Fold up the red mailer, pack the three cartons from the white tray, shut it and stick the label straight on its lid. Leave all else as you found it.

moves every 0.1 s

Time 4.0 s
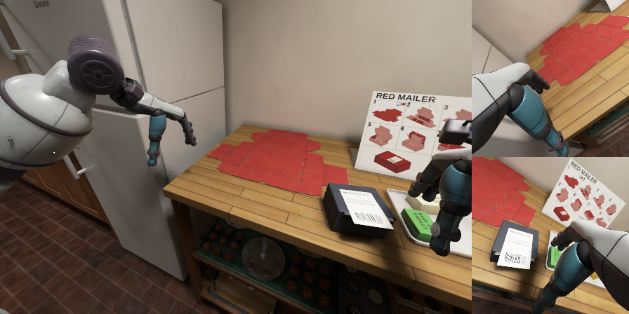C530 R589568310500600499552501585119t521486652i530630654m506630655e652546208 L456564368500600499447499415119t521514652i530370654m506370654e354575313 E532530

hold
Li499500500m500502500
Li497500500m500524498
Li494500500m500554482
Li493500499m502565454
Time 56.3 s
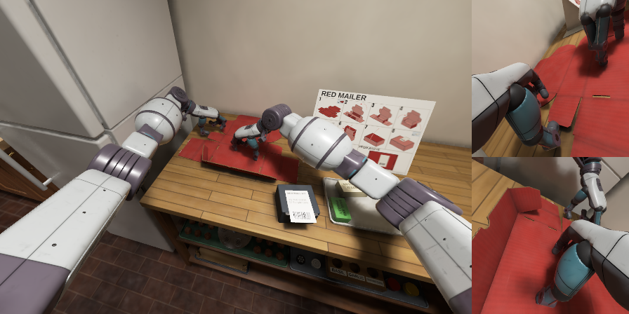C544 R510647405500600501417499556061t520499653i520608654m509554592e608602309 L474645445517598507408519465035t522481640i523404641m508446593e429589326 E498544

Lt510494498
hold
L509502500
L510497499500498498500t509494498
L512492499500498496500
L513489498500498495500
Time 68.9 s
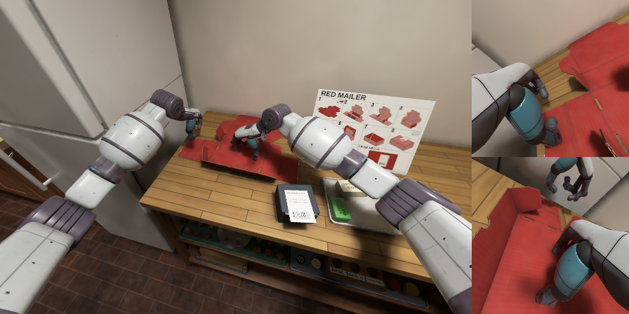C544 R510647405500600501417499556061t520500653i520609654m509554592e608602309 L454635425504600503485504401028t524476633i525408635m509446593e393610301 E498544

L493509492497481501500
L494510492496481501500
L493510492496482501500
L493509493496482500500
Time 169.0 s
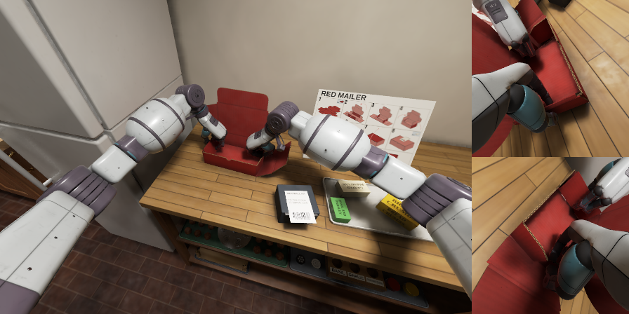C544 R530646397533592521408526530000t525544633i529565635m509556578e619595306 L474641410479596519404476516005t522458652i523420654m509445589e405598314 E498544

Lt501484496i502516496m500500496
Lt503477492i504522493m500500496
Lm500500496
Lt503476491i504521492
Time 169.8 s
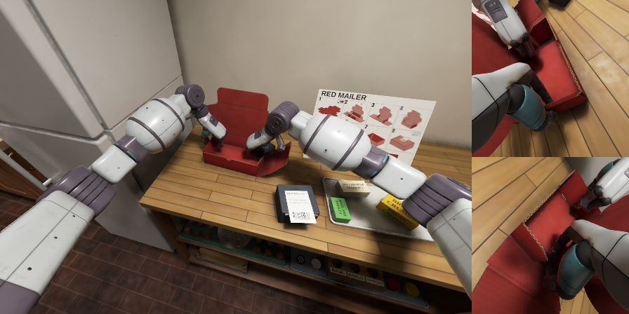C544 R530646397533592521408526530000t525544633i529565635m509556578e619595305 L474641410479596519404476516001t522455652i524423654m509443581e405598314 E498544

L499501500499500498500m500501498
L498500501498500494500
L497499501496500491500
L496498502496500489500
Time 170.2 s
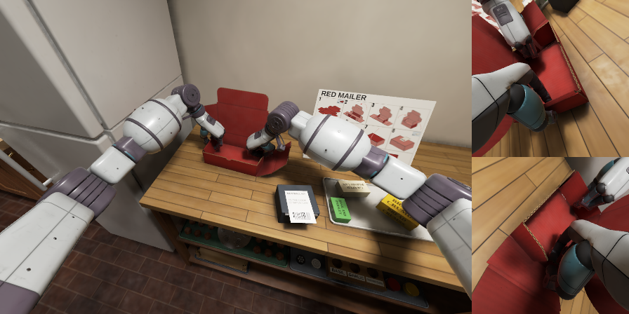C544 R530645397533592521408526530000t525544633i529565635m509556578e619595305 L473641410487598515403485517001t522455652i524424654m509444578e405599314 E498544

L496499502497500491500
hold
L498500501499499498500
hold
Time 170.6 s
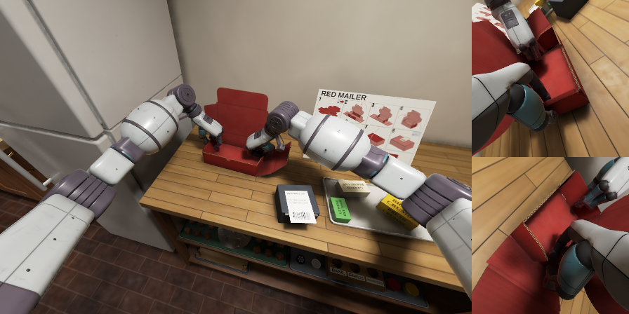C544 R530645397533592521408526530000t525544633i529565635m509556578e619595306 L473641411493599514402491517001t522455652i524425654m509443578e405600313 E498544

L499500501
hold
hold
L500500500501500504500t504478492
L501499500503500509500
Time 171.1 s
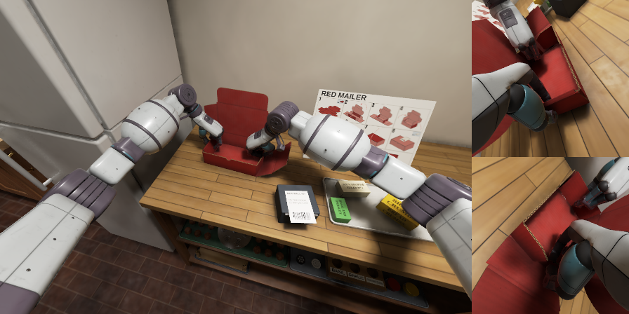C544 R530645397533592521408526530000t525544633i529565635m509556578e619595305 L473641411489598515402487517000t522454652i524425654m509444578e405600313 E498544

L502499500504500511500
L502498500503499509500
L500498500500499500500
Rt505515493 L497496502497500491500
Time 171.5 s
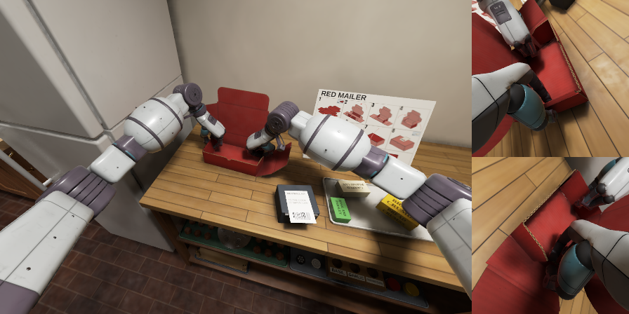C544 R530646397533592521408526530000t525544633i529565635m509556578e619595305 L473640411483597517403481516000t523453652i524425654m509444579e405598314 E498544

L494496502495500485500
L493496503494500483500
L493497502494500483500
L494497502494500484500t504478492i503519493
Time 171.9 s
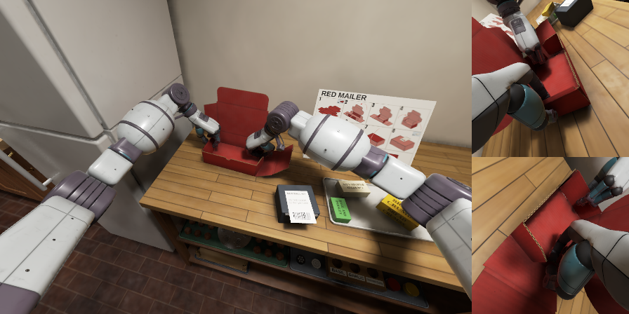C544 R530645397533592521408526530000t525544633i529565635m509556578e619595305 L472639411505599510402503517000t523453652i525426653m509444578e405600313 E498544

L494497503494499484500
L495498503494499484500
L495499502494500485500i503520492
L496499501495500486500
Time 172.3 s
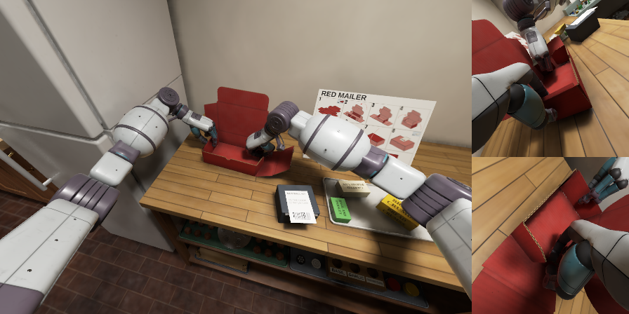C544 R530645397533592521408526530000t525544633i529565635m509556578e619595305 L471638411525597502404524517000t523451652i525426654m509444579e407602312 E498544

L497499502496499491500
L498499501498499496500
L501498500501500505500
L503499499504500511500
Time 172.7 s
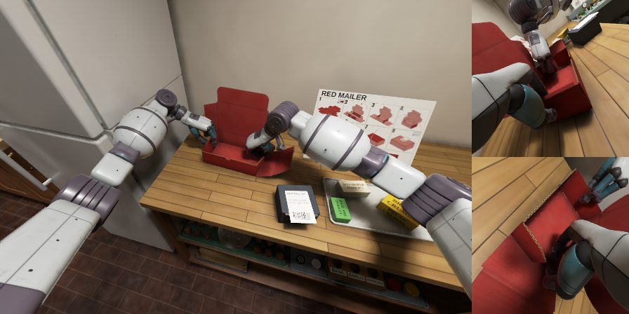C544 R530645397533592521408526530000t525544633i529565635m509556578e619595305 L471638411525597502404525516000t523451652i525426654m509444578e408603312 E498544

L505499499505500515500e491493501
L506501498505500515500e492493501
L506501498505500516500
L506501498505500515500
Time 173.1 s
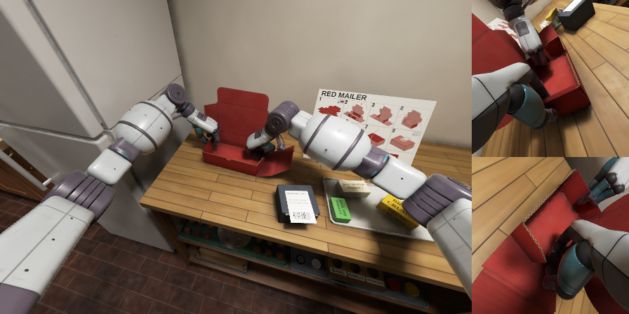C544 R530645397533592521408526530000t525544633i529565635m509556578e619595305 L472639411504599509402502517000t523452652i525427653m509444579e405600313 E498544

L504500499504500510500
hold
Lt504478492i502518493
hold
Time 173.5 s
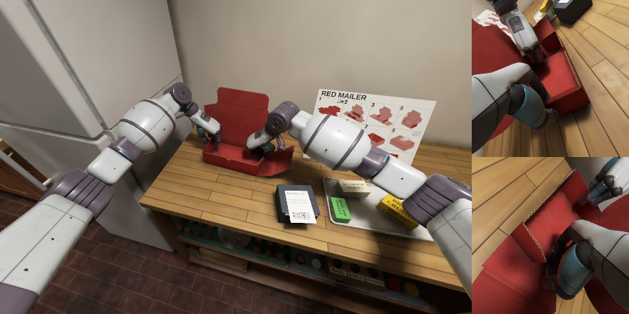C544 R530645397533592521408526530000t525544633i529565635m509556578e619595305 L473639411498599512402496517000t523452652i524428653m509444579e404599313 E498544

hold
L501503500499499498500t504482493i502514495
L502509500498499496500t504485494i502512496
L502513500498500495500t504487495i501510497
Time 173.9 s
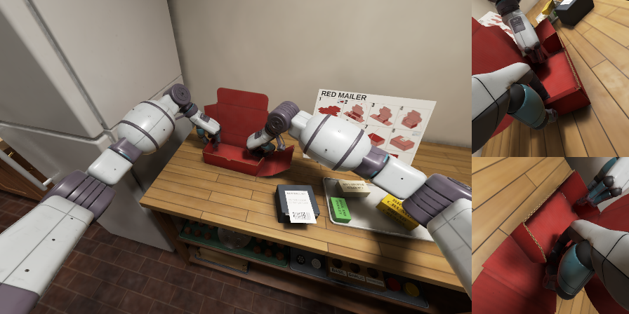C544 R530645397533592521408526530000t525544633i529565635m509556578e619595306 L473640411502599510401500516000t523453652i524428653m509444579e405600313 E498544

L502514500t504488496i501508498
L502516500t500488496i501507498
L502518500t500488497i501506499
L501520500t500489497i501505499
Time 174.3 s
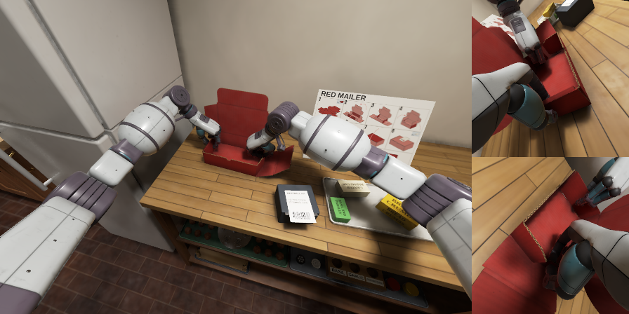C544 R530646398533592521408526530000t525544633i529565635m509556578e619595306 L473641411504599511401502517000t522455653i525430653m509444576e405601313 E498544

L501521500
L500522500i500503499
L500523500m500501503
Li500502499
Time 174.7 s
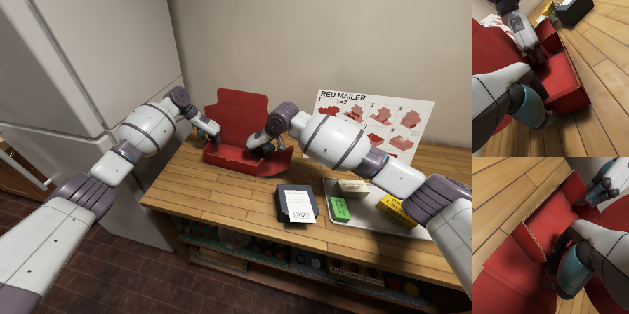C544 R530646398533592521408526530000t525544633i529565635m509556578e619595307 L474641412503599511401501517000t521456653i525431652m509443575e405601313 E498544

hold
hold
Lt501488497
hold
Lt502485496i501504499
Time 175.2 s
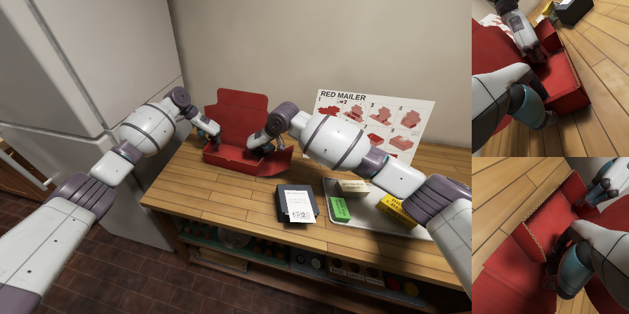C544 R530645398533592521408526530000t525544633i529565635m509556578e619595306 L474642412503599512401501517000t521456653i525431652m509443575e405602313 E498544

L499518500t503476492i502512496m500501504
L499516500t503474490i502514494
L499515500
hold
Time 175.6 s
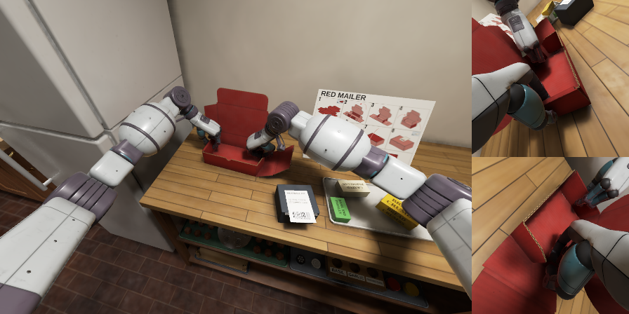C544 R530645397533592521408526530000t525544633i529565635m509556578e619595306 L473641411503599511401501517000t521456653i525432652m509443575e405601313 E498544

L499514500
Lm500501503
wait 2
R500502501t502507497i500493496
R501501500500500500500t500499500i500499500
Ri500501500
R500498501
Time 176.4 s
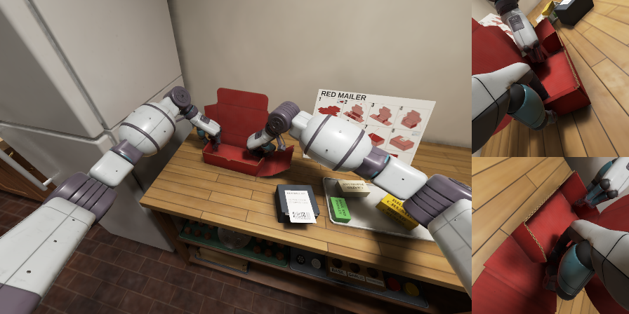C544 R530645397533592521408525530000t525543633i528566635m509556578e619595306 L474641411503599511401501517000t521456653i525432652m509443575e405601313 E498544

R497482499t500499500i500501500
R493462497i500501500
R491449496t500494500i500505500m500500501
R491450495499501500500t500492500i499511500m500499507
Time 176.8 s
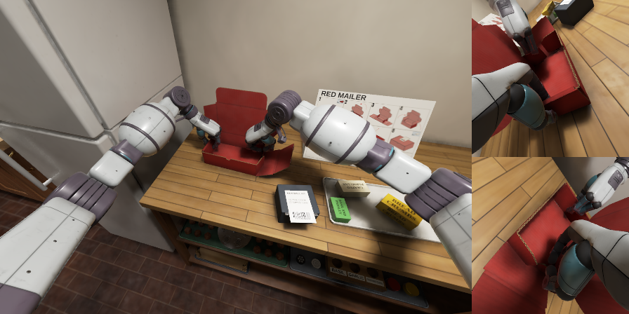C544 R528633395533592522408525530001t525541633i529568635m509556579e619591308 L473641411503599511401501517000t521455653i525432652m509443575e405601313 E498544

R497454495500504503500t499495500i498510500m500498509
R502460494500507507500t499499500m500499509e512487497
R510471494501510510500m500500507 L500515500
R514481494502512512500t500502500m500501505
